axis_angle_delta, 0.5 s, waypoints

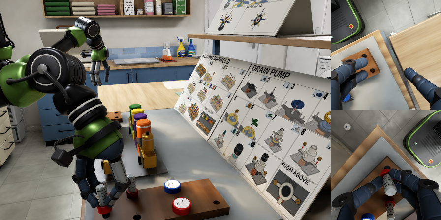R 391 -330 87, 0 0 -100, -76 64 0, 8, tips 0 -12 145, 12 14 147, -12 13 147. L 410 430 163, 0 0 -100, 51 86 0, 60, tips 0 39 145, 12 -38 147, -12 -38 147. Base. Camera 404 -755 377, 23 93 -30, 97 -25 -2

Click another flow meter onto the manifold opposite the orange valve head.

right position: 0.8 9.6 5.5; rotation: 0.17 0.27 0.95 8.8; gripper: 0.0; thumb: 0.0 1.2 -0.5; index: 0.0 -1.1 -0.5; middle: 0.0 -1.2 -0.5
left position: 0.0 0.0 0.0; gripper: 6.0; thumb: 0.0 0.0 0.0; index: 0.0 0.0 0.0; middle: 0.0 0.0 0.0
